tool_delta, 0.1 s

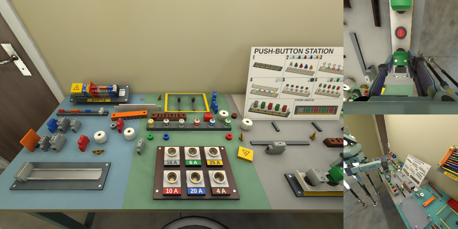R 468 394 191, -1 100 0, 0 0 -100, 35. Base. Camera 485, 0 69 73, 100 0 0

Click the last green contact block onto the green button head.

R500500505500500500491 B500500500
